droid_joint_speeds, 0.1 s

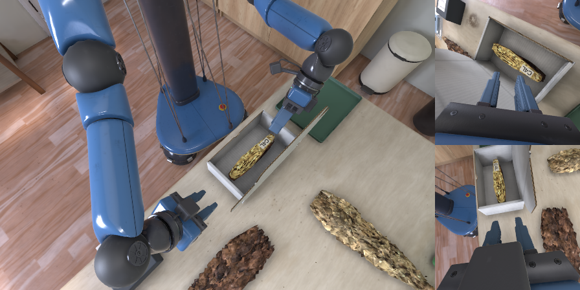R joints 18 44 45 37 -107 -114, 615 -255 912, -13 64 -75, 98 20 0, 30. L joints -9 13 92 33 -91 42, 540 22 889, 13 -57 -81, -44 70 -56, 30. Torso joints 702. Base. Camera 700 -264 1440, -33 19 -92, 54 84 -2

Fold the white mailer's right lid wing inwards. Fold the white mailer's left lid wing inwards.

[0.00, 0.00, 0.00, 0.00, 0.00, 0.00, 0.69, 0.28, -0.03, 0.34, 0.09, -0.39, -1.81, 0.68, 0.000, 0.000, 0.000, 0.00]
